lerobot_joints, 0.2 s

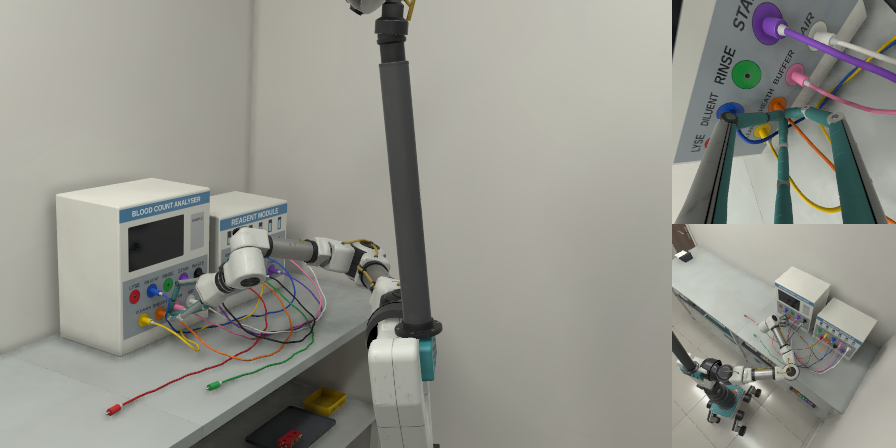R joints 103 74 -79 118 -132 77 65, 675 -387 983, 77 -27 -57, -54 19 -82, 0, tips 0 -5 197, 7 2 198, -7 3 198. Torso joints 222. Base. Camera -3 1280 1660, 15 -96 -23, -98 -17 6
{"j1.pos": 103.0, "j2.pos": 74.4, "j3.pos": -78.7, "j4.pos": 118.4, "j5.pos": -131.6, "j6.pos": 76.9, "j7.pos": 64.6, "grip.pos": 0, "thumb_x.pos": 0.0, "thumb_y.pos": -4.7, "thumb_z.pos": 197.3, "index_x.pos": 7.1, "index_y.pos": 2.3, "index_z.pos": 197.9, "middle_x.pos": -6.8, "middle_y.pos": 2.5, "middle_z.pos": 198.3, "t1.pos": 221.6, "forward.pos": 0.0, "left.pos": 0.0, "turn_left.pos": 0.0}

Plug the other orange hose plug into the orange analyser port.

{"j1.pos": 102.9, "j2.pos": 74.3, "j3.pos": -78.8, "j4.pos": 118.5, "j5.pos": -131.7, "j6.pos": 77.1, "j7.pos": 64.9, "grip.pos": 0, "thumb_x.pos": 0.0, "thumb_y.pos": -2.8, "thumb_z.pos": 196.7, "index_x.pos": 0.7, "index_y.pos": -0.1, "index_z.pos": 196.2, "middle_x.pos": 0.7, "middle_y.pos": 0.1, "middle_z.pos": 195.5, "t1.pos": 221.5, "forward.pos": -0.3, "left.pos": 0.0, "turn_left.pos": 0.0}
